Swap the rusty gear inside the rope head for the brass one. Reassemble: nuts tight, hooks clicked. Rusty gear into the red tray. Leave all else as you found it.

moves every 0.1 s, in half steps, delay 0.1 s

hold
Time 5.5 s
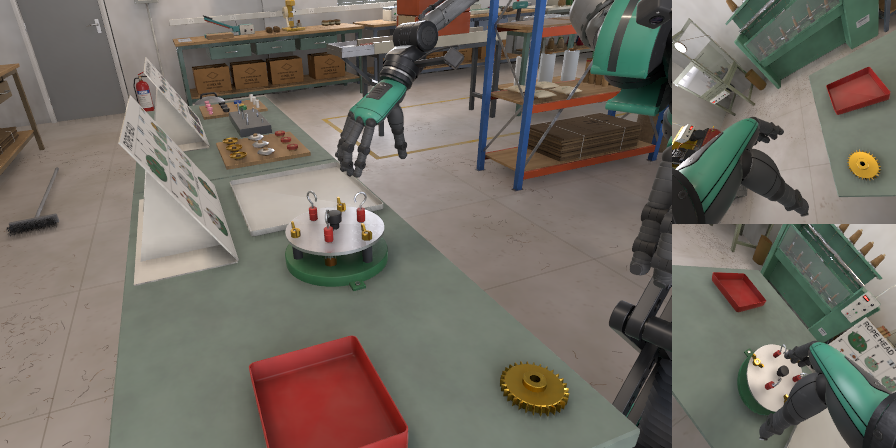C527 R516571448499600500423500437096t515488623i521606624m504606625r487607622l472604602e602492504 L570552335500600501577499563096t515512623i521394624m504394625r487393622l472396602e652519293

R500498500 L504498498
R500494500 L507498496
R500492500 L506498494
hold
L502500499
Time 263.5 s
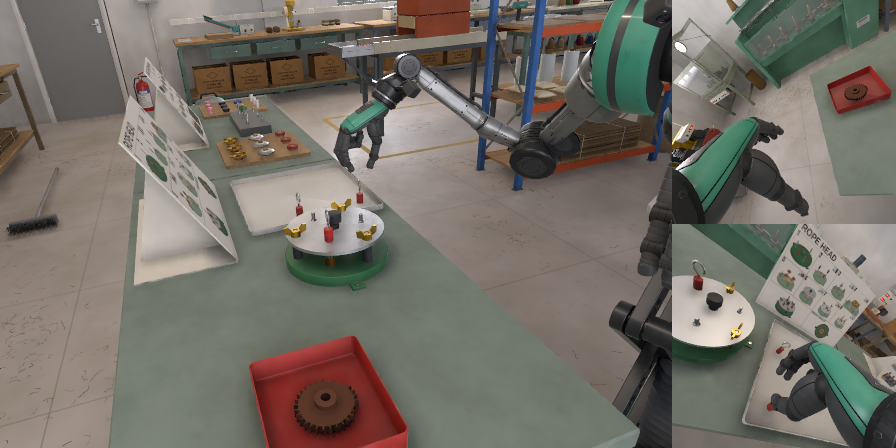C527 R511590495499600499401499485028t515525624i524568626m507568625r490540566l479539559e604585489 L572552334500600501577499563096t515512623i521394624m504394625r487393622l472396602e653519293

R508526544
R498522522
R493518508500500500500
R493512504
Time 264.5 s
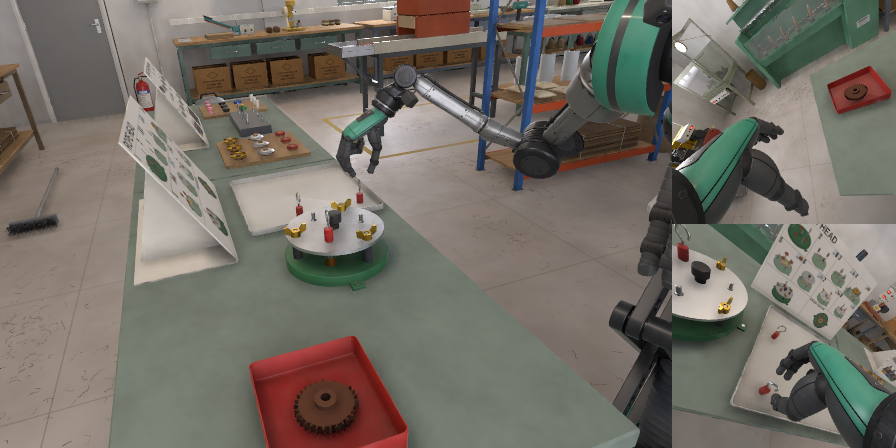C527 R511595502500600500401500485028t515525624i524568626m507568625r490540566l479539559e606585489 L571552334500600501577499563096t515512623i521394624m504394625r487393622l472396602e653519293

R492516502
R492526502
R496534502
R501540502
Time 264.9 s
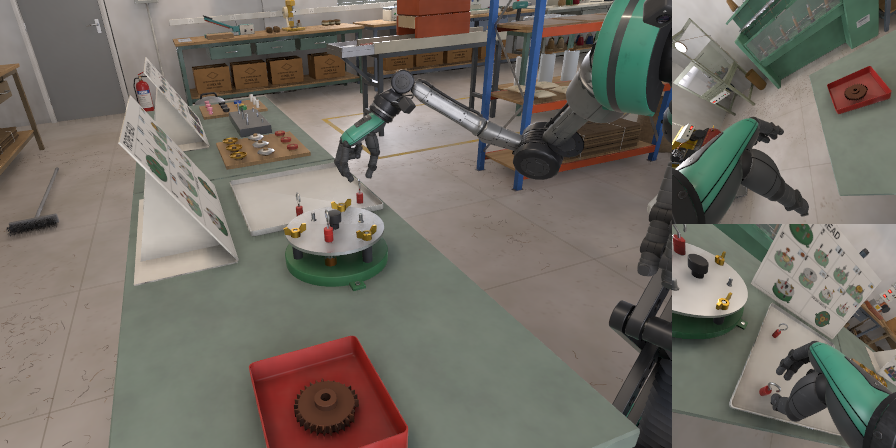C527 R509599502500600500401500485028t515525624i524568626m507568625r490540566l479539559e606585488 L571552334500600501577499563096t515512623i521394624m504394625r487393622l472396602e653519293

R502542499
R502536499
R500528500
R500522500
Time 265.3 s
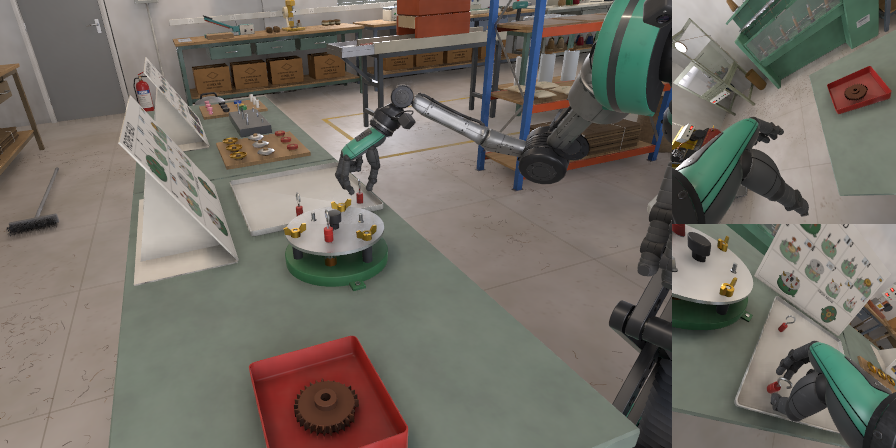C527 R509607502500600500401500485028t515525624i524568626m507568625r490540566l479539559e608587486 L571552334500600501577499563096t515512623i521394624m504394625r487393622l472396602e653519293

R500518500
R500512500
R500508500
R500506500
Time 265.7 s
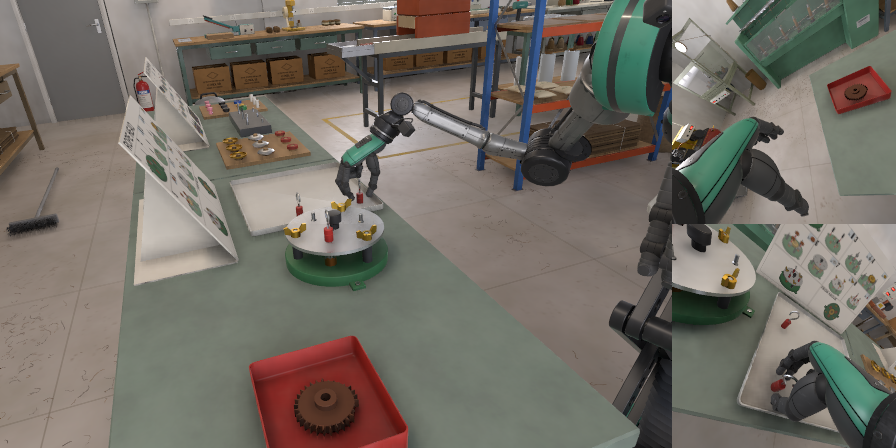C527 R509610502500600500401500485028t515525624i524568626m507568625r490540566l479539559e609588485 L571552334500600501577499563096t515512623i521394624m504394625r487393622l472396602e653519293

R500506500
hold
hold
Rt500502500i500497500m500497500
Rt500507500i500491500m500492500
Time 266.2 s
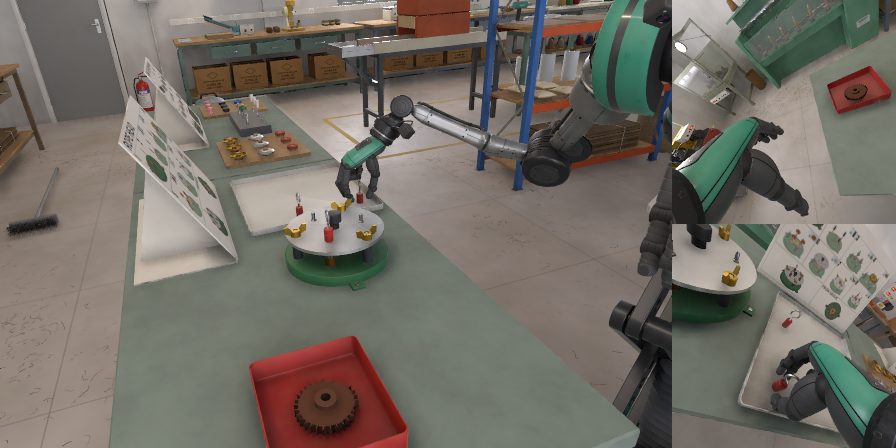C527 R509612502500600500401500485028t515525624i524568626m506568625r490540566l479539559e609588485 L571552334500600501577499563096t515512623i521394624m504394625r487393622l472396602e653519293

Ri500493500m500494500
Rt500505499i499497499m500497499r500500499l500500499
Rt500499500i499497500m500498500r500500501l501500500
Rt500503500i500496500m500495500
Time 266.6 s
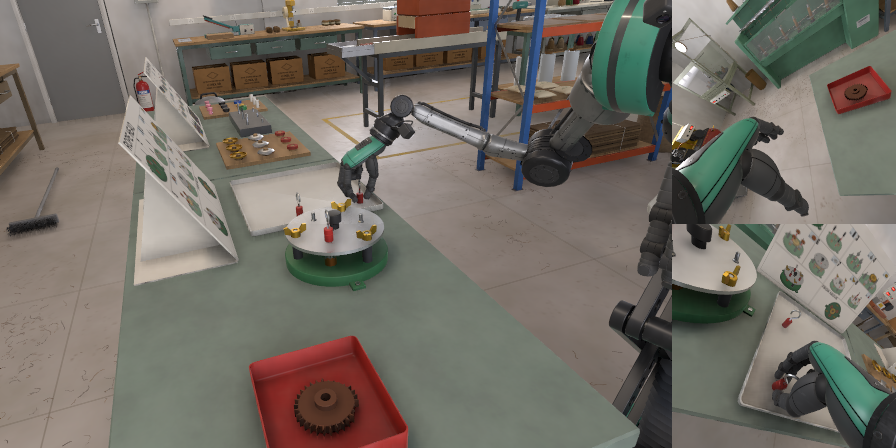C527 R509612502500600500401500485014t515532624i524561625m506562625r490540566l479539559e609588485 L571552334500600501577499563096t515512623i521394624m504394625r487393622l472396602e653519293

Rt500502501r500500501l500500501
Rt500504501
Rt500502499i499498499
Rt501506497i499496498m500497498r500500498l500500499
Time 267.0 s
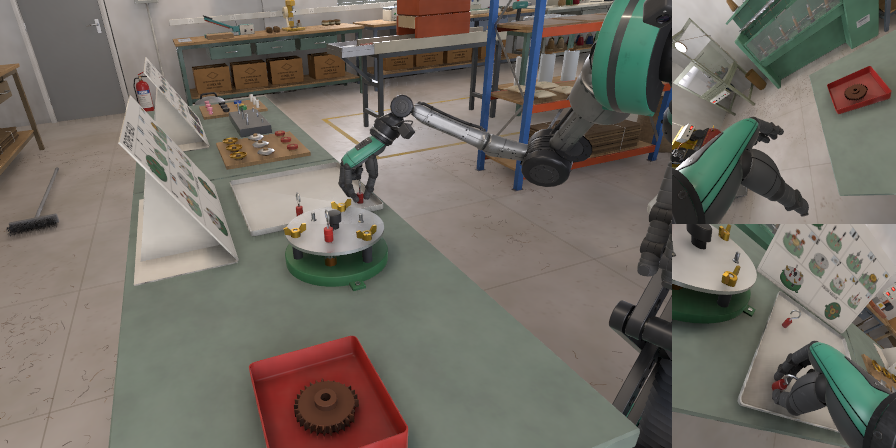C527 R509611502500600500401500485011t515532625i524558626m507558626r490540566l479539560e609588485 L571552334500600501577499563096t515512623i521394624m504394625r487393622l472396602e653519293

Rt501510496i499495498m499495497r500500497l501500497
Rt501509497
Rt501507498i499497499m500497499r500500497l501501497
Rr500500497
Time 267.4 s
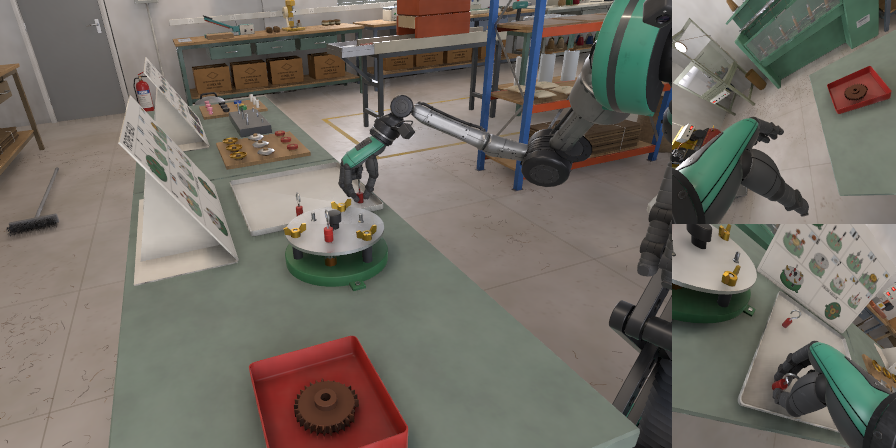C527 R509612502500600500401500485008t515534624i524557625m506557625r490540564l479539557e609588485 L571552334500600501577499563096t515512623i521394624m504394625r487393622l472396602e653519293

Rm500498499r500500497l500500498
Rt500506498r500500497l500500498
R502488499500502500500
R502476495500506500500r500501497l500501498
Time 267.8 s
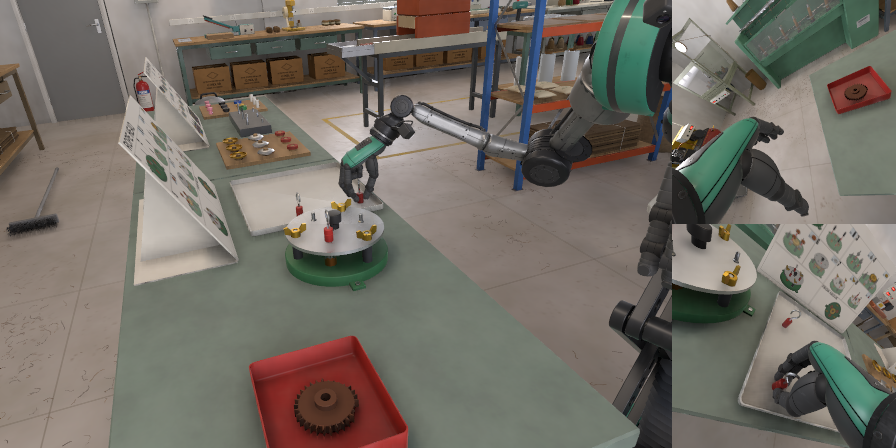C527 R509612502500600500401500485009t515534624i523557625m506557625r491540560l479540555e609588485 L571552334500600501577499563096t515512623i521394624m504394625r487393622l472396602e653519293

R500460479500510500500
R498450462500514500500
R498442437500518500500t501507498i500496499r499501499l500501499
R498440417500520500500t501508498i499495499m500497499r499501499
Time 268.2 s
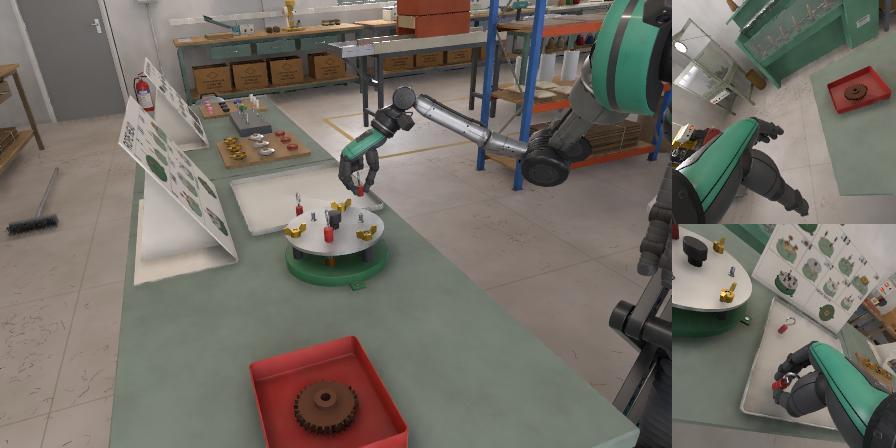C527 R509603497500600500400500493009t515534623i523557625m506557625r491541558l479541553e608589484 L571552334500600501577499563096t515512623i521394624m504394625r487393622l472396602e653519293

R499444401499520498500t501509498m500496499l500501499
R497450397499518498500i499494498r500501499
R497456394500518500500m500496498l500500499
R497460394500518500500r500501499
